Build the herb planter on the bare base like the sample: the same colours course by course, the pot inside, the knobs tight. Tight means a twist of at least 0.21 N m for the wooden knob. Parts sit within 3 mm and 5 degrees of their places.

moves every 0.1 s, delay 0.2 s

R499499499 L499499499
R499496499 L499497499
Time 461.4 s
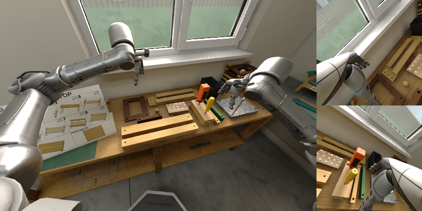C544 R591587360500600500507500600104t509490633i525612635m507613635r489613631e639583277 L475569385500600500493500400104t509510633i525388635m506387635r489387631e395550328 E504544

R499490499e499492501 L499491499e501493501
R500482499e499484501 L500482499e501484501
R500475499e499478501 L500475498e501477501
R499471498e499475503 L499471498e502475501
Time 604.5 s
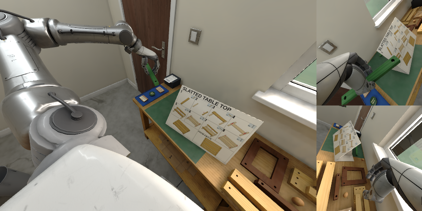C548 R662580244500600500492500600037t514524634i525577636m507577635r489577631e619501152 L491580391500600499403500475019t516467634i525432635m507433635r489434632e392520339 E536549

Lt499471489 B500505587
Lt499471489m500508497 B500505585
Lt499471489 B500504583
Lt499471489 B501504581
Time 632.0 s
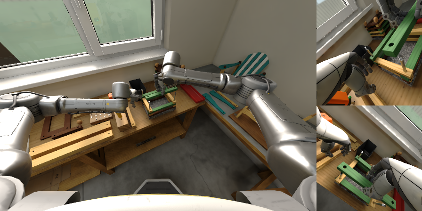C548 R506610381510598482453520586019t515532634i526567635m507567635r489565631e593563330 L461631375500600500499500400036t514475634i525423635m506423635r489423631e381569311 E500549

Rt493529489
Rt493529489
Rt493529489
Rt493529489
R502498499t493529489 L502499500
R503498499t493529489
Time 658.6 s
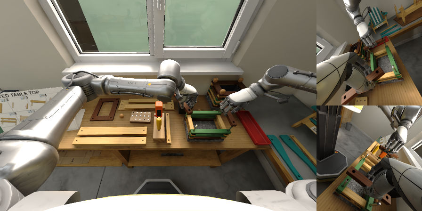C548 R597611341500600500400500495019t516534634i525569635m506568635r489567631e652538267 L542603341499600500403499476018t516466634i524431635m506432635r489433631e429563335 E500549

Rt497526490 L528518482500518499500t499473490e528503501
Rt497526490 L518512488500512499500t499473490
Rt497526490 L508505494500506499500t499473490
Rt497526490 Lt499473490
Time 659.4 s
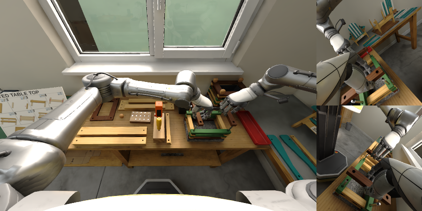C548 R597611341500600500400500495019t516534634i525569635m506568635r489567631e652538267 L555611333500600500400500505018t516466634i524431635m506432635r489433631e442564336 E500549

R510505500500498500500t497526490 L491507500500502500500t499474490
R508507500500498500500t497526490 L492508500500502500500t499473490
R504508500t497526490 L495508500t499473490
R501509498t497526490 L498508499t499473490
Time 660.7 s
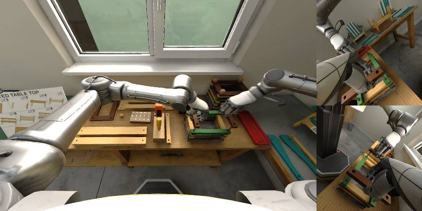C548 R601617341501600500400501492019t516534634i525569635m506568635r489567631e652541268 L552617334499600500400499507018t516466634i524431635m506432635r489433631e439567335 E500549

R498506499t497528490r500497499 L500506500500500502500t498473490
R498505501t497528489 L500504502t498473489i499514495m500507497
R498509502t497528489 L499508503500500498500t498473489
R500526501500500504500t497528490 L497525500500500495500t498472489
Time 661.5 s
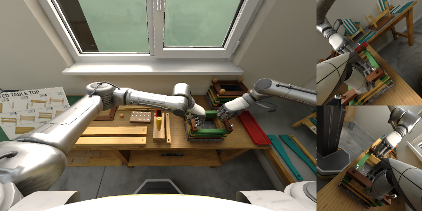C548 R601630341500600499400500492019t516533634i525568635m506568635r489566631e651547270 L552630334499600499400499508019t516467634i525431635m506432635r489433630e440573333 E500549

R499499498t500500499i500501500m500501500 Lt500501500i500499500r500499500
Rt500500499i500501500m500501500r500501500 Lm500499499r500499500
Rt500497500i500504500m500503500r500504500 Lt500503500i500497500m500497500r500497500
Lt500503500
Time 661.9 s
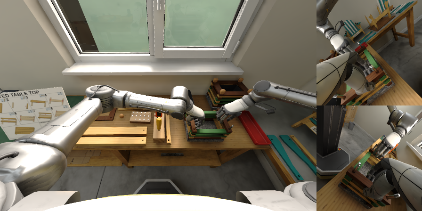C548 R601631341500600500400500492023t515530634i525570636m506569635r489568631e651549270 L552631334500600500400500508023t515469634i525429635m506431635r489432631e439576332 E500549

R499495499i500502500 L499495499r500497500
R499485499m500501500r500502500 L499483499t499504500i500495500m500496500r500494500
R497472502t500498500i500501500m500503500r500504500 L499469499m500496500
R490461509t499495500i500505500m500507500r500507501e498486507 L498454499i500498500e500487504
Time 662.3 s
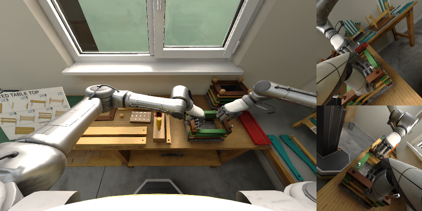C548 R601630341500600499400500492029t515528634i525574636m506572635r489571631e651548270 L552629334500600500400500508029t515472634i525426635m506428635r489428631e439576332 E500549

R481458518500501500500t499492500i500508500m500509500r500510501 L494445500r500498500e498462510
R474461527t498490500i500510500m500511500r500511500 L485444504500498500500m500499500e488455510
R469468533500502500500t498489500i500511500m500511500r500511500 L475448509500496500500
R465478537t498489500i500511500m500511500r500511500 L463460513499494500500
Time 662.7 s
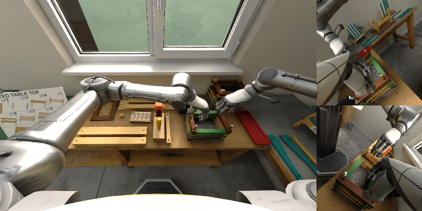C548 R596615347500600500400500492042t514522634i525580636m507580635r489581632e651543272 L551611334500600501400500508035t514475634i525423635m506424635r489423631e438568335 E500549

R463486539500502500500t498489500i500511500m500510500r500511500 L453472517499493501500
R462494540501502500500t498489500i500511500m500510500r500511500 L446485519500492501500
R463500540501502500500t498489500i500511500m500511500r500510500 L443494520500491501500
R463506539501502500500t498490499i500510499m500511500r500510500 L443499520499491500500
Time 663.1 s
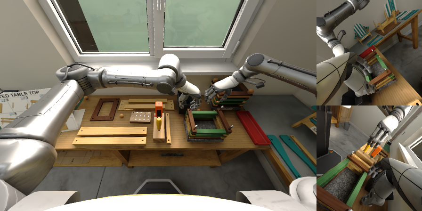C548 R583607362500600499400500495070t512508634i525594636m507594635r489595631e645547286 L535596340500600500400500499035t514475634i525424635m506423635r489423631e425555336 E500549

R463510539501502500500t498490500i500509500m500511500r500510500e467515541 L443500520499491500500
R464514538501502500500t499491499i500506500m500510500r500509500e464515540 L443500520500491501500
R465517538i500503500m500506500r500506500e462515537 L444499520500491501500
R468519535501502500500i500503499 L444499520500491501500
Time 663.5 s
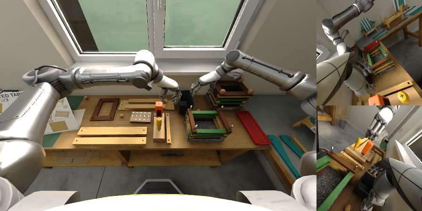C548 R566611380500600499400500498101t509492634i525609636m507610635r489610632e630555307 L510596349500600500401500484035t514475634i525424635m506423635r489423631e399553327 E500549

R471518531 L444500520500491500500
R478515523 L444500520500491500500e462491473
R486510515502501500500 L444503519500491500500
R494505506 L446510519500492501500
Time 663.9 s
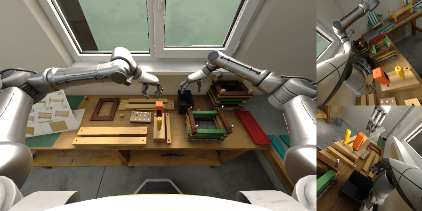C549 R555618393500600498400500499104t509490633i525612635m507613635r489613632e616560318 L487596358501600500404501472035t514475634i525424635m506423635r489423631e382551316 E500549

L452522517500493501500
L463536514500494501500
L474547509500495501500
L485555505
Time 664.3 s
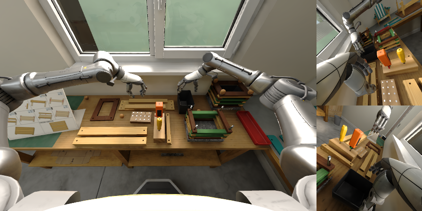C548 R553620395500600500400500500104t509490633i525612635m507613635r489613632e614561320 L469602365500600500407500463035t514475634i525424635m506423635r489423631e374551308 E500549

L494557502
L499557499
L501551498
L501540498
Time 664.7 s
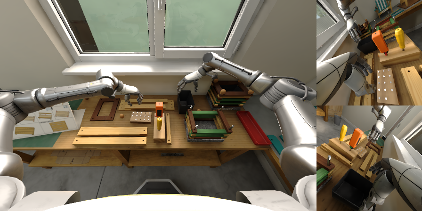C548 R553620395500600500400500500104t509490633i525612635m507613635r489613632e614561319 L464627367500600499408500460035t514475634i525424635m506423635r489423631e372565304 E500549

L501525498e505513501
L500512499
hold
hold
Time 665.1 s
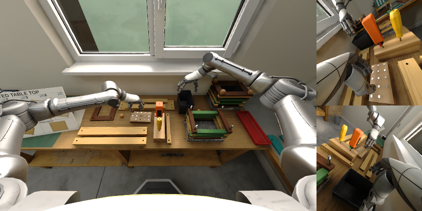C548 R553620395500600500400500500104t509490633i525612635m507613635r489613632e614561319 L464639367500600499408499460035t514475634i525424635m506423635r489423631e374571303 E500549

hold
hold
R500499499
R501499499 L501499499
L502499499
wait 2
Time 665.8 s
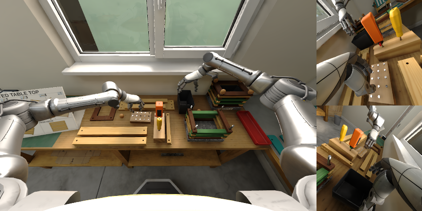C548 R553619395500600500400500500104t509490633i525612635m507613635r489613632e614561319 L464639367500600500408500460035t514475634i525424635m506423635r489423631e374571303 E500549

hold
R500510499
R499522500
R499531500 L500499499
R500531501
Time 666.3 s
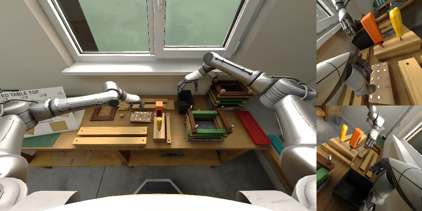C548 R554621395500600500400500500104t509490633i525612635m507613635r489613632e614561319 L464639367500600500408500460035t514475634i525424635m506423635r489423631e374571304 E500549

R500526499
R500517499
R500508498
hold
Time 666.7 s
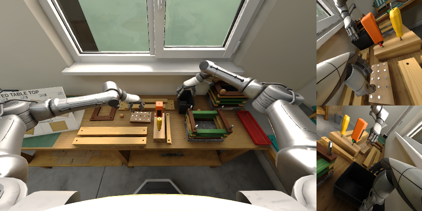C548 R553633396500600500400500500104t509490633i525612635m507613635r489613632e611568319 L464639367500600500408500460035t514475634i525424635m506423635r489423631e374571303 E500549

hold
R500499499t501504501i500495501m500498500r500499500
Rt501507501i500492501m500495500r500495500
Rt500503501i500498501
R500499499t500501500m500495500r500496500
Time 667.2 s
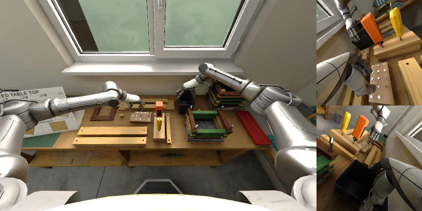C548 R553635396500600500400500500103t509492633i525610635m507611635r489612632e611570319 L464639367500600500408500460035t514475634i525424635m506423635r489423631e374571304 E500549

Rt500502501i499498501m500501500r500496500
Rt500508502i499493501m499500500r500495500
Rt501514502i499491501m500499500r500501500
Rt501519503i500491501m500496500r499500500
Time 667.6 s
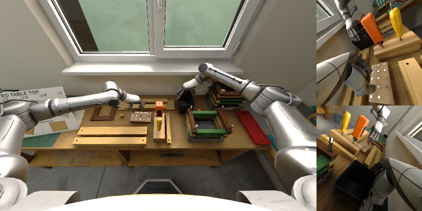C548 R553635396500600500400500500103t509491633i525611635m507608635r489608632e611570319 L464639367500600500408500460035t514475634i525424635m506423635r489423631e374571304 E500549

Rt500517502r500499500
Rt500514502
Rt500514502r500497501
Rt500514502
Rt500514502
R500497499t500514502
R500487499500501500500t500514502r500498500e500491502
R501475498500503500500t499514502
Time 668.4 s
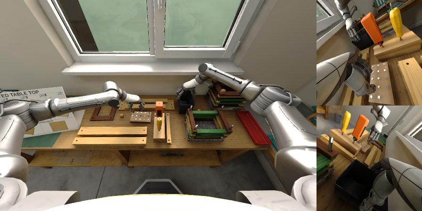C548 R553636396500600500400500500098t509494634i525608635m506608635r489608632e611570319 L464639367500600500408500460035t514475634i525424635m506423635r489423631e374571304 E500549

R507468495500508500500t499514502
R513468493500514500500t499514502r500497501
R516471492500518500500t499514502
R516475492500520500500t499514502
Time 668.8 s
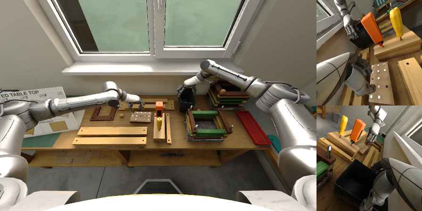C548 R555627395500600500400500508098t509494634i525608635m507608635r489608631e618563316 L464639367500600500408500460035t514475634i525424635m506423635r489423631e374571303 E500549

R516477492500520500500t499514502r500498500
R516477492500519500500t499514502i500492502
R515477492500519501500t499513502e519482484
R515477492500519501500t499513502
